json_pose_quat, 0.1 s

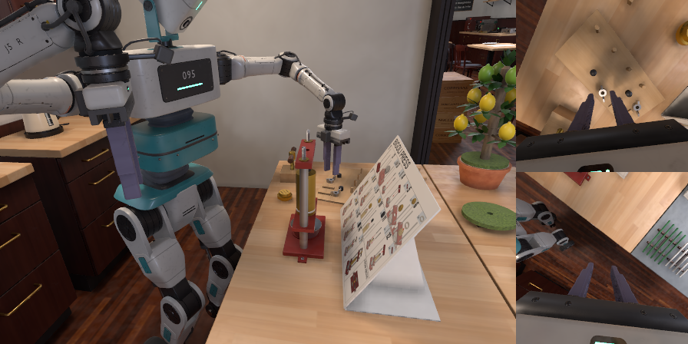R 400 -395 349, 1 0 -100, 77 -64 0, 42. L 417 413 61, 0 0 -100, 90 -44 0, 39. Base. Camera 850 -665 571, -54 74 -41, 82 56 -6
{"right": {"position": [0.400, -0.395, 0.349], "rotation": [0.001, 0.906, 0.424, 0.003], "gripper": 0.042}, "left": {"position": [0.417, 0.413, 0.061], "rotation": [0.000, 0.849, 0.529, -0.003], "gripper": 0.039}, "base": [0.000, 0.000, 0.000]}

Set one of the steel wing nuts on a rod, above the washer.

{"left": {"position": [0.416, 0.412, 0.055], "rotation": [0.001, 0.849, 0.529, -0.001]}}
